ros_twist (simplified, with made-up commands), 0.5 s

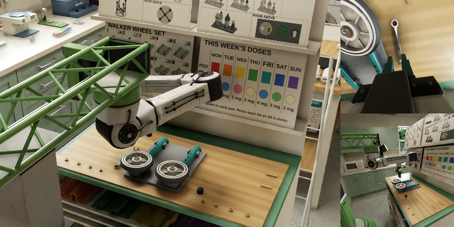R 654 165 90, 0 0 -100, 1 100 0, 25. Base. Camera -693 -661 1059, 80 38 -47, 43 -90 1

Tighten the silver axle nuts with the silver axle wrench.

twist: {linear: {x: 0.006, y: 0.008, z: -0.051}, angular: {x: 0.00, y: 0.00, z: -0.01}}
gripper: {position: 0.025}
cmd_vel: {linear: {x: 0.000, y: 0.000}, angular: {z: 0.000}}
